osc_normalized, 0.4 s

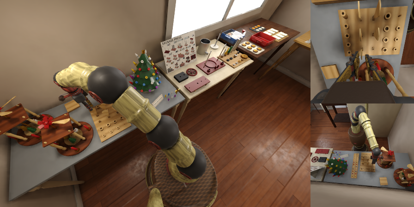R 606 440 893, 0 1 -100, -98 -18 -1, 20. Base. Camera 43 170 1589, 50 -21 -84, -38 -92 1

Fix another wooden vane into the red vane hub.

[0.002, -0.002, -0.195, 0.000, 0.000, 0.000, 0.70, 0.000, 0.000, 0.000]
